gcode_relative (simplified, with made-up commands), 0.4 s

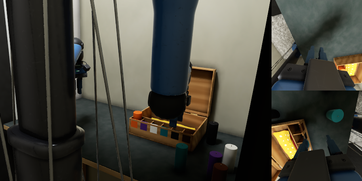R 398 -139 160, 0 1 -100, -100 -2 0, 64. L 354 366 203, 0 0 -100, 92 -39 0, 18. Base. Camera -446 -421 527, 84 47 -27, 50 -86 4

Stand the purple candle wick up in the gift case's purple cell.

T1 G91 G1 X-33.6 Y-82.5 Z-2.3
